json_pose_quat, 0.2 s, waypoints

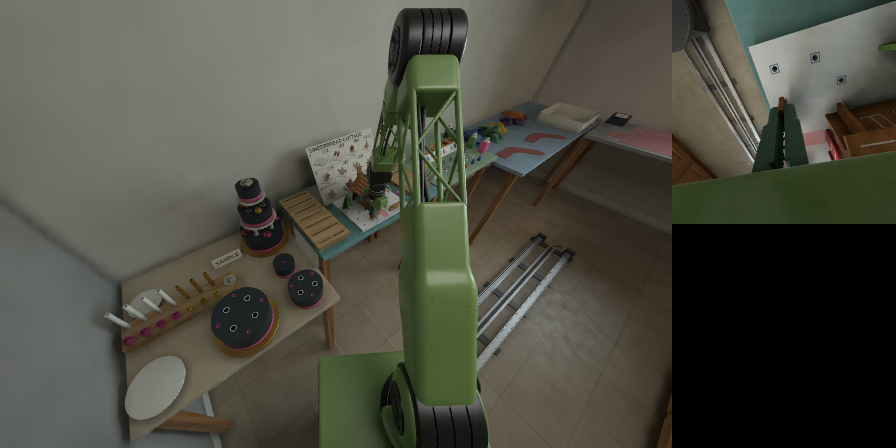R 776 -33 899, 0 0 -100, 85 53 0, 5. Base. Camera 20 189 1633, 70 -5 -71, -7 -100 0
{"arm": {"position": [0.776, -0.033, 0.899], "rotation": [0.000, 0.485, 0.875, 0.000], "gripper": 0.005}, "base": [0.000, 0.000, 0.000]}

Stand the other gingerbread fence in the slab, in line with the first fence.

{"arm": {"position": [0.776, -0.033, 0.896], "gripper": 0.000}}
